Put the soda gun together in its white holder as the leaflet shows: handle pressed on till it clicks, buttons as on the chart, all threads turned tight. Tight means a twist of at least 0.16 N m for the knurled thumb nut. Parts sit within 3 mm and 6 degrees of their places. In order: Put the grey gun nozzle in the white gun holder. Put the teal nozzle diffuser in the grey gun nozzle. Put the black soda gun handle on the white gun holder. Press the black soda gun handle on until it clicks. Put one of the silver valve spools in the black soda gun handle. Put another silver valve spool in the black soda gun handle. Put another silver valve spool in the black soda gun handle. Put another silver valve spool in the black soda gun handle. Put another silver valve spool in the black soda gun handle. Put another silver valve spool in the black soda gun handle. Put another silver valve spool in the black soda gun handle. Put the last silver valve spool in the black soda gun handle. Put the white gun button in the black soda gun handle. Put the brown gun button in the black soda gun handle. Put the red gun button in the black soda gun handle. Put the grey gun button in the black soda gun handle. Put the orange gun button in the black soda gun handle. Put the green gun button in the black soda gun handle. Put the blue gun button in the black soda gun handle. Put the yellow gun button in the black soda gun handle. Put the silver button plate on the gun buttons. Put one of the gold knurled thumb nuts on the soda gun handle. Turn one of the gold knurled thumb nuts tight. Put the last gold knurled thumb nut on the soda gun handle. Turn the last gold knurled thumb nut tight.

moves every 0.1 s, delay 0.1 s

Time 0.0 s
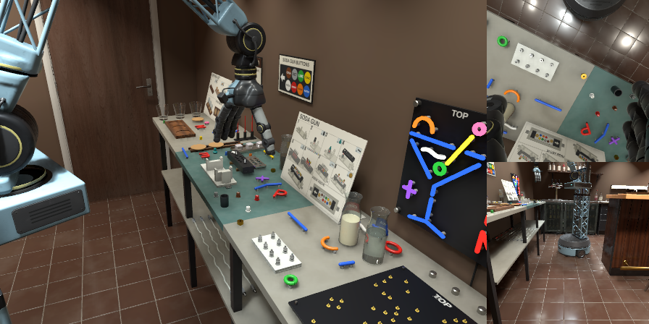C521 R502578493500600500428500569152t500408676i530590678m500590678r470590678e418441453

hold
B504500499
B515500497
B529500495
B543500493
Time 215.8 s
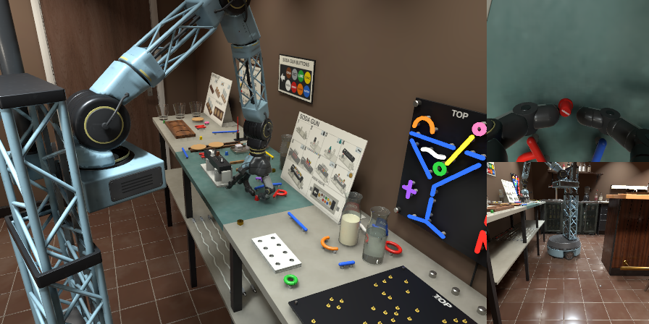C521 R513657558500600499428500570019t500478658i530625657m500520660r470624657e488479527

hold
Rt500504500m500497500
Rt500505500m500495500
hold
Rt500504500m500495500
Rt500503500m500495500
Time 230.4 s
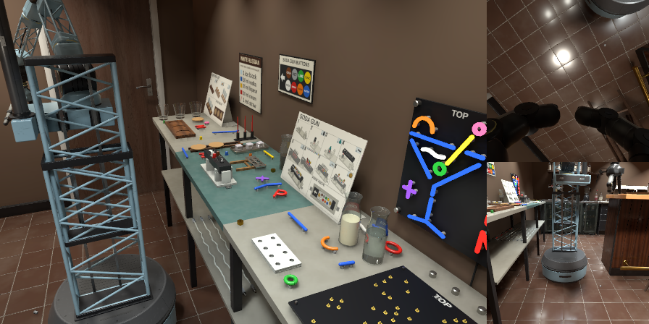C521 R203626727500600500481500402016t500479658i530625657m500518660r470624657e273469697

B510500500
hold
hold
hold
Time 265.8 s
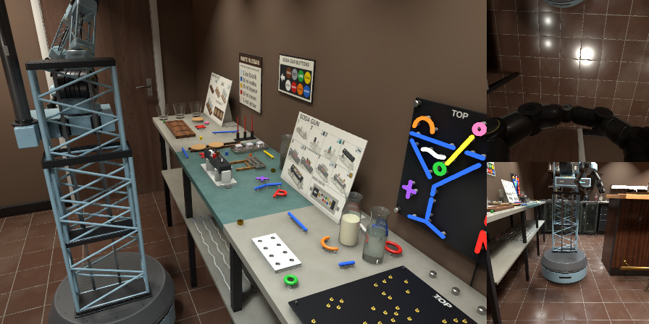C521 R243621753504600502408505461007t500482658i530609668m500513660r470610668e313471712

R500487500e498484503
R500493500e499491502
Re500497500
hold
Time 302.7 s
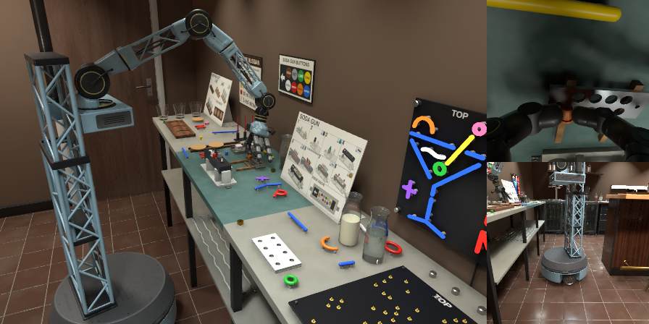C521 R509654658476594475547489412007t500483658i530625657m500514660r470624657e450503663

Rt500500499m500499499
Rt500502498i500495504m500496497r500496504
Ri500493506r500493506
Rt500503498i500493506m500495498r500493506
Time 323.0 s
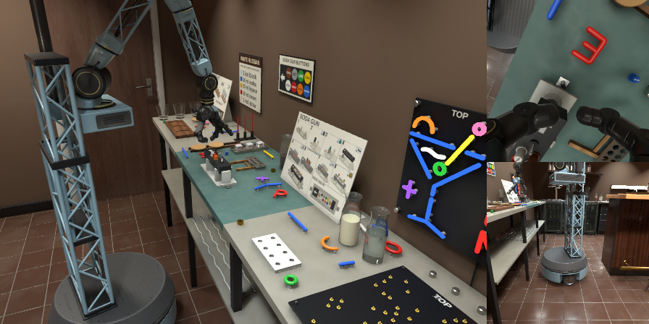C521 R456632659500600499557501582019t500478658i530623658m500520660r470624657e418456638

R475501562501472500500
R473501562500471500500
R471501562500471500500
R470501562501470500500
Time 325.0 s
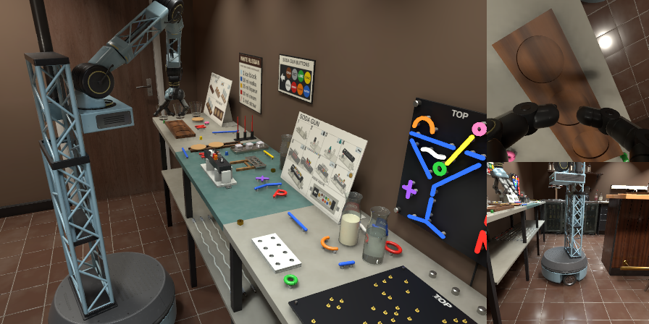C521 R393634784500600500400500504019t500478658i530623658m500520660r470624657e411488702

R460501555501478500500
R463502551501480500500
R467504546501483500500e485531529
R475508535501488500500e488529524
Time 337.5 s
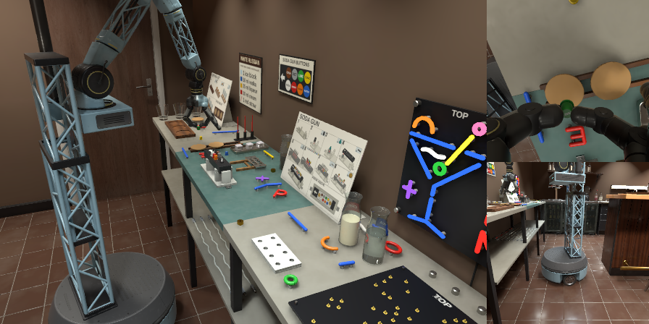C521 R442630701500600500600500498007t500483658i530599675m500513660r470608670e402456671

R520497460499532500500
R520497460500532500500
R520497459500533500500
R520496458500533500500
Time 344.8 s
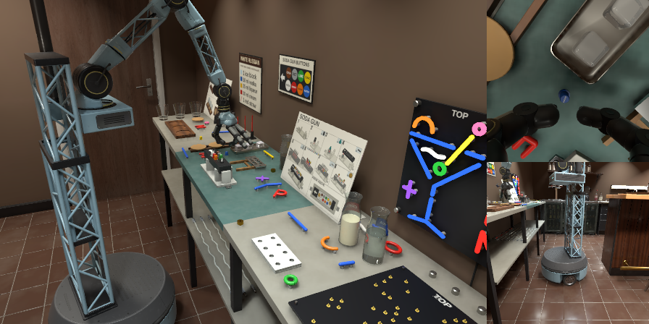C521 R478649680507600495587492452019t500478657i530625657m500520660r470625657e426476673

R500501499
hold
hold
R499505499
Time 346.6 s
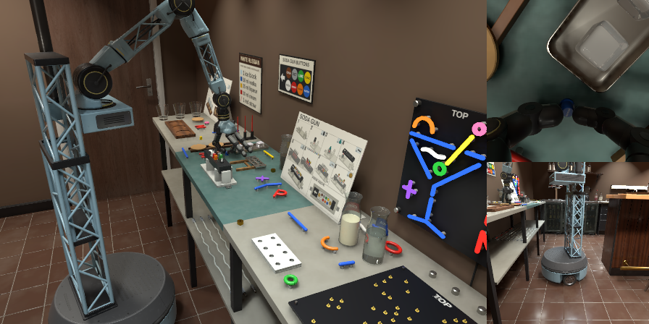C521 R478657679507600496587492451009t500483658i530625657m500515661r470625657e430481674

Rt500501498i500493506m500495497r500494505
Rt500503498i500493506r500492506
Ri500492506r500492506
Ri500492506r500492506
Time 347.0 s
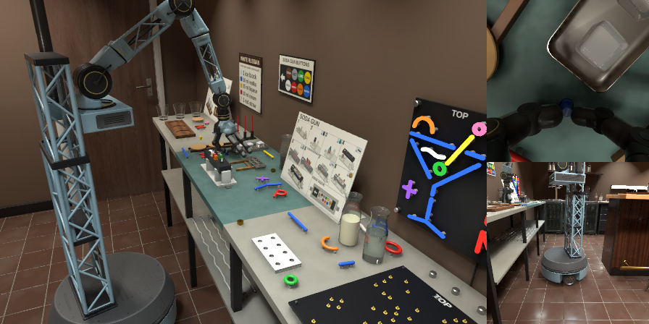C521 R478657679507600496587492451008t500482657i530618662m500513659r470618663e430481674

Ri500492506m500496499r500492505
Rt500503499i500492505r500492505
R500497499i500492505m500495498r500492505
R500485498t500504499i500492505r500492505
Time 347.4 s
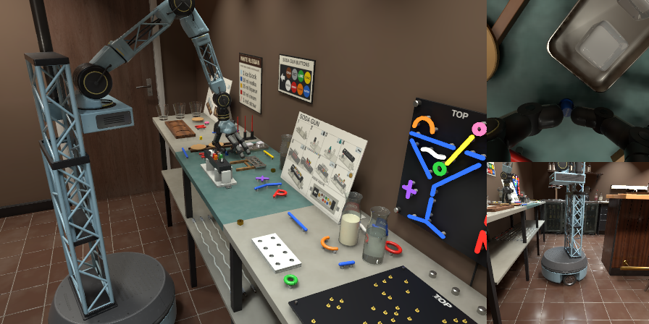C521 R478657679507600496587492451008t500482657i530608669m500513660r470609669e430481674

R499472495500499500500i500492505r500492505
R498463487500495500500t500504498i500492504r500491504
R498462477500491500500e487469468
R498467463500487501500i500496502r500495502
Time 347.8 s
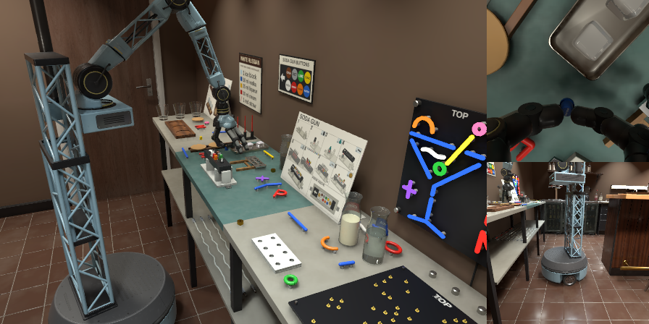C521 R477645676508600496589491455007t500483658i530599675m500513660r470598674e424470666

R497474453500483501500i500497501
R496481447500481501500e497480453
R495484447500480502500e496484460
R495486447500479502500e495486465
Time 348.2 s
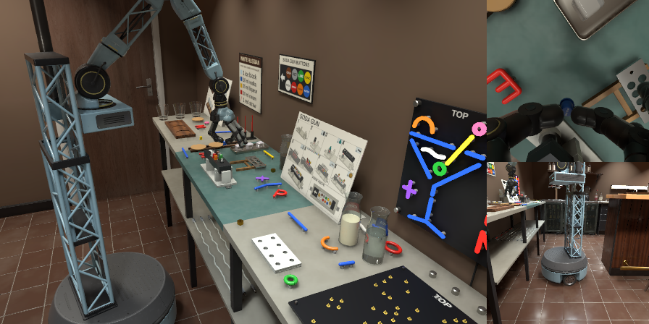C521 R476635657508600498597492478007t500483658i530595676m500513660r470595676e422461647

R495486448500479501500e494487467
R495487447500480501500e493489469
R496486447499480501500e492490472
R496487448499480501500e492491470
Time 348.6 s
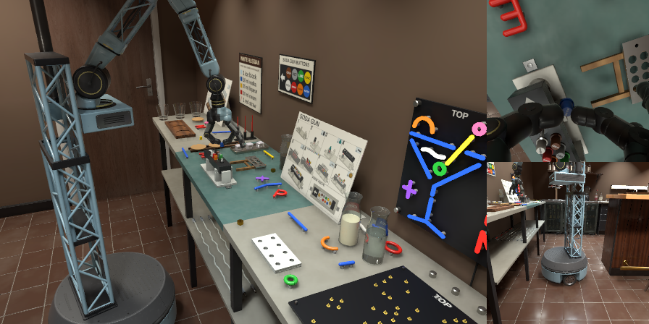C521 R474630635506600500600494508007t500483658i530595676m500513660r470595676e419456634

R496487448499481501500e492491465
R495491448500483501500e494494462
R496499455500487501500e499499466
R497507465499491501500e506505473
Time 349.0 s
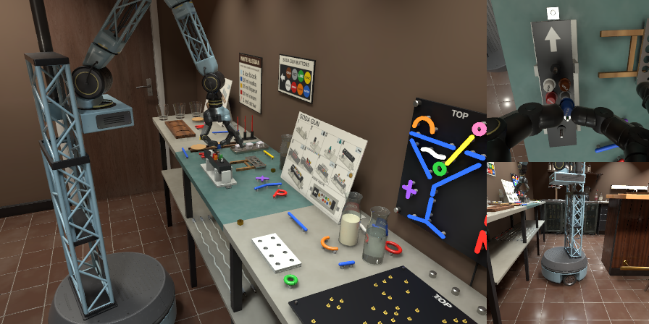C521 R472625614505600502594495533007t500483658i530595676m500514660r470595676e417453619

R498515479e512509483
R499518489e514511491
R499513497e510508497
R500504499e503503500
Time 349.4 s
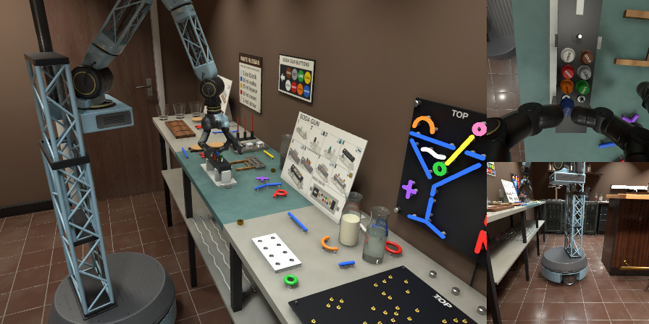C521 R472631606504600501592496539007t500483658i530595676m500514660r470595676e421457613

Re500500501
hold
hold
R500503500
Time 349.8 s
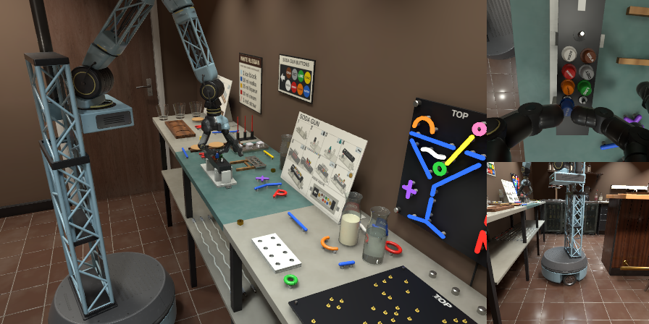C521 R472631606504600501592496539007t500483658i530595676m500514660r470595676e421457614

R500505500
R501506499
R501506499
R500506500
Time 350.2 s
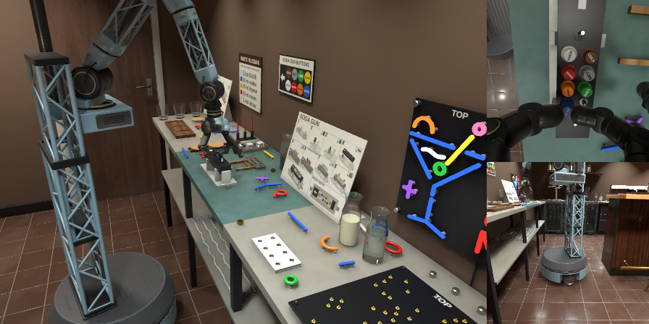C521 R472633606504600501592496538007t500483658i530595676m500514660r470595676e423459613

R499505500
R500504500
hold
hold
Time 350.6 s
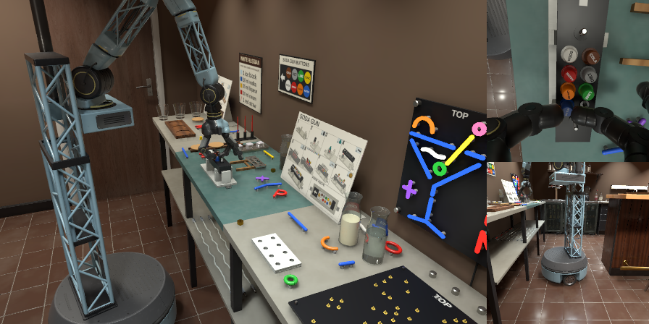C521 R472635606504600501592496538007t500483658i530595676m500514660r470595676e425460613

Rm500495498
Rt500502499m500498499
Rt500499500m500501500
hold
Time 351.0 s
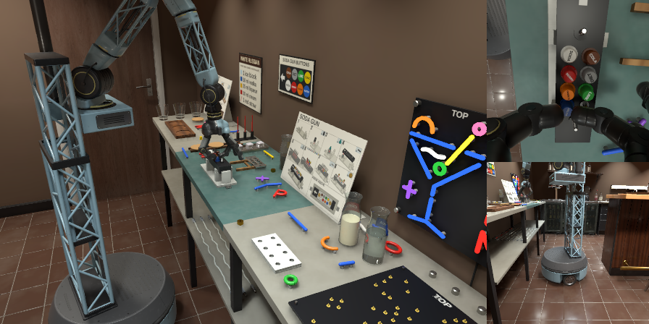C521 R472635606504600501592496538009t500482658i530595676m500515660r470595676e425460613

Rm500501500
Rt500498500m500501500
Rt500497500m500502500
Rt500497500m500503500
Ri500509496m500503500r500508496
Ri500519490r500519490
Ri500520488r500520488
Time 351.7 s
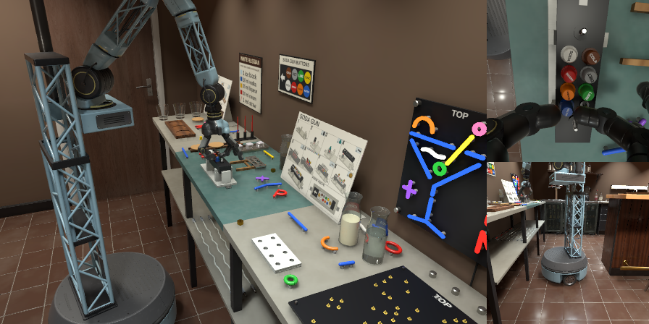C521 R472635606504600501592496538015t500479658i530599674m500518660r470599674e425460613

Ri500516489r500518488
Ri500513490r500512491
Ri500509493r500509493
Ri500506495
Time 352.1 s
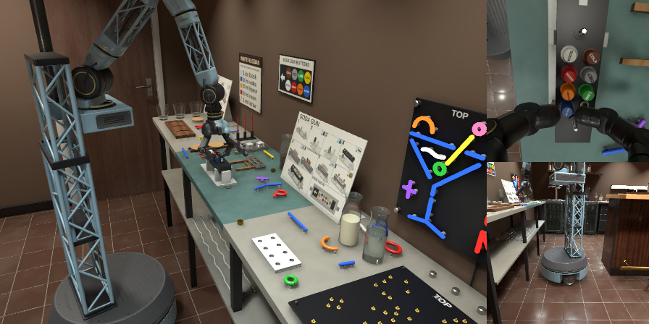C521 R472635606504600501592496538016t500479657i530621660m500518660r470621660e425460613

Rm500501500
R499492503500499500500t500498501m500502500r500501499
R497481508
R494477520500497500500t500498500
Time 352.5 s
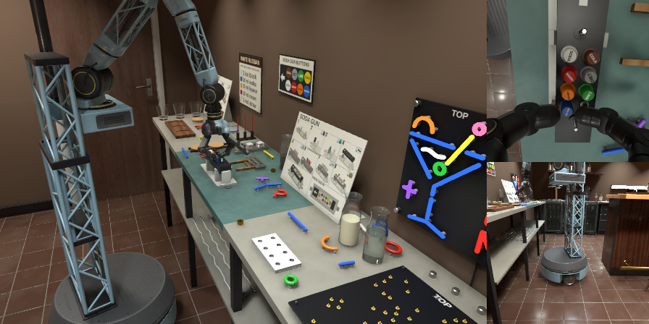C521 R472634606504600501592496539017t500479658i530624657m500519660r470624658e422457614

R491482533500495500500t500499500
R489493547500492501500
R487502557500490501500
R485506563500488501500
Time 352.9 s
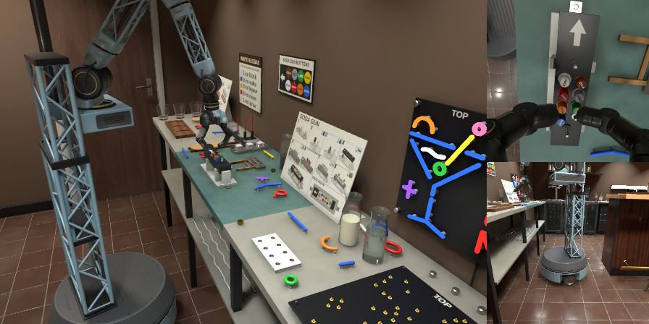C521 R468628621504600501588496547019t500477658i530624657m500520660r470624657e417453624

R484507564500486500500
R484507565500485500500
R483507565500485501500
R483507565500485501500
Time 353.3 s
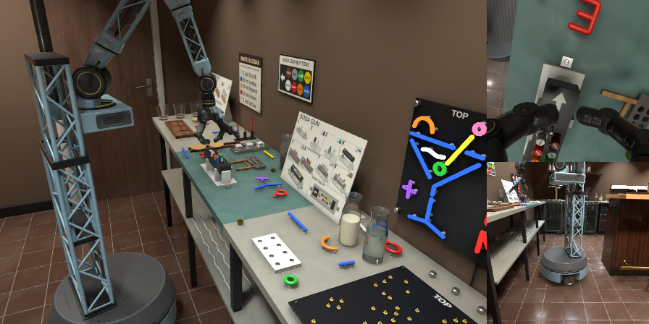C521 R461631647503600501577497563019t500477658i530624657m500520660r470624657e416455640

R484507565500484501500
R484507565500484500500
R484507565500483500500
R483507565500483500500
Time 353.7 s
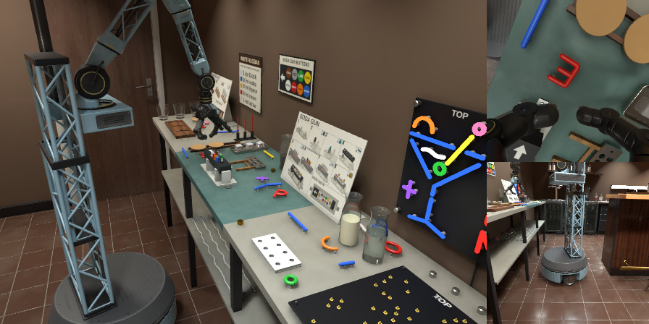C521 R454634674502600501561498579019t500477658i530624657m500520660r470624657e413458657

R484507564500484501500
R484506565500484501500e490511539
R484507565500485500500
R483507565500485500500
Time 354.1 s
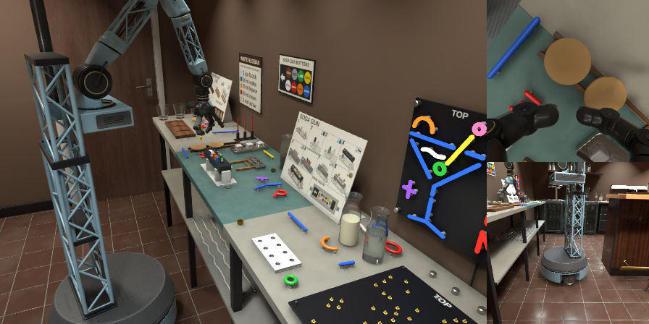C521 R447637704501600500538499592019t500477658i530624657m500520660r470624657e409462674

R483507564500486500500
R484507563501487500500
R484508563501487500500
R486513555500489500500
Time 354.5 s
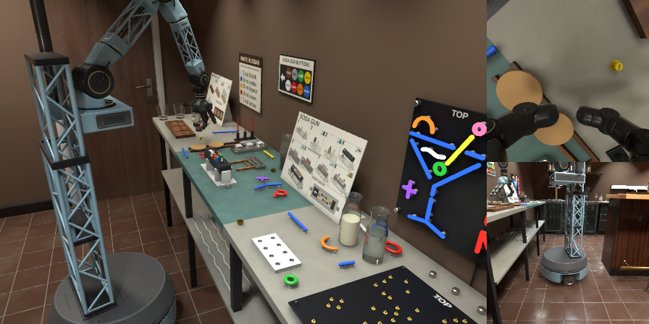C521 R440640727501600500522500598019t500477658i530624657m500520660r470624657e405469688

R489519544500492500500
R493523529501495500500
R496522516
R499516506
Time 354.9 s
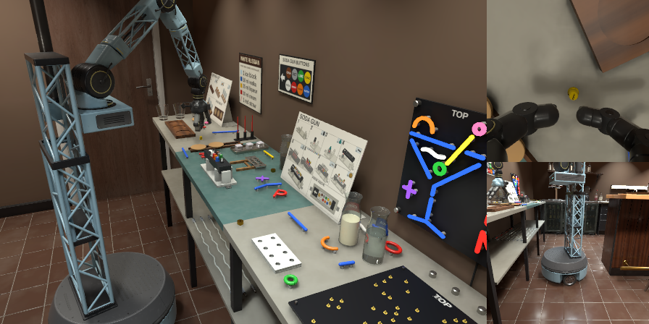C521 R436647744500600500511500599019t500477658i530624657m500520660r470624657e405478698

hold
hold
hold
R502507500
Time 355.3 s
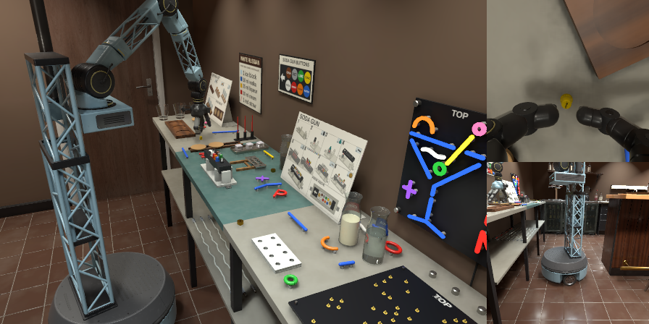C521 R436650744500600500511500599019t500477658i530624657m500520660r470624657e406479699

R505515500
R505518500
R503515500
R500509499
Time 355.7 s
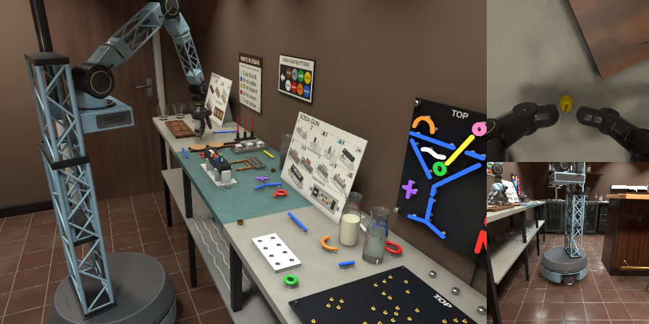C521 R438656745500600500511500599019t500477658i530624657m500520660r470624657e408484701

hold
hold
hold
Rt500504500m500496500
Rt500505500m500495500
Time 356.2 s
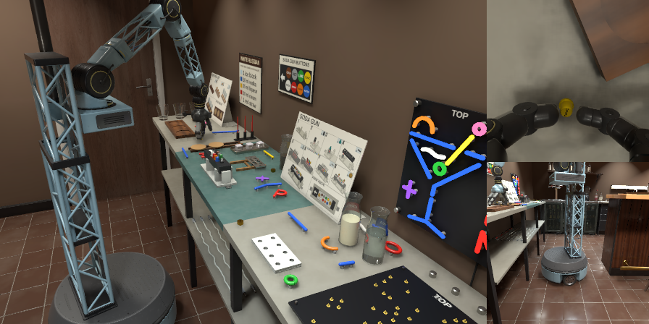C521 R438657745500600501511499599019t500477658i530624657m500520660r470624657e409485701

Rt500505500m500495500
Rt500504500m500495500
Rt500503500m500495500
Rt500499499i500499501m500498498r500499500
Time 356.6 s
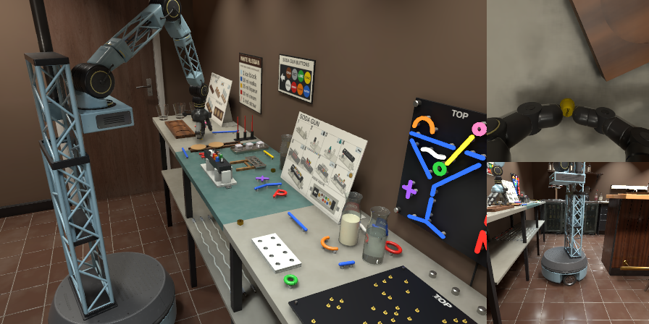C521 R438657745500600501511499599009t500482658i530624657m500515661r470624657e409485701

Rt500501498i500494505m500495496r500495504
Ri500493506r500493506
Rt500503498i500492506m500496498r500492506
Rt500503499i500492506r500492506
